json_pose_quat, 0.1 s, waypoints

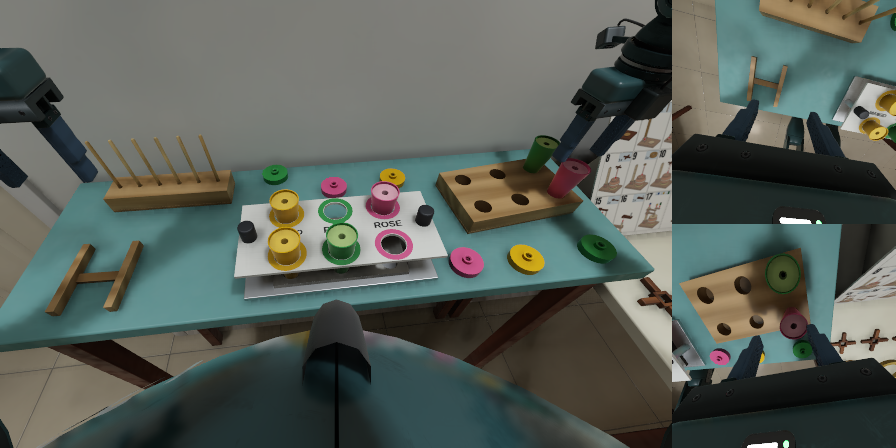R 502 -392 132, 0 1 -100, 23 -97 -1, 62. L 369 329 197, 0 1 -100, 12 -99 0, 68. Base. Head 0 50. Camera 106 0 418, 64 0 -77, 0 -100 0
{"right": {"position": [0.502, -0.392, 0.132], "rotation": [0.004, -0.993, -0.115, 0.001], "gripper": 0.062}, "left": {"position": [0.369, 0.329, 0.197], "rotation": [0.002, -0.998, -0.059, -0.001], "gripper": 0.068}, "base": [0.000, 0.000, 0.000], "head": [0.002, 0.873]}

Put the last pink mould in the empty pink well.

{"right": {"position": [0.505, -0.408, 0.121], "rotation": [0.002, -0.994, -0.108, -0.002]}, "left": {"rotation": [0.002, -0.998, -0.062, 0.001]}, "base": [0.000, 0.001, 0.000], "head": [0.006, 0.871]}
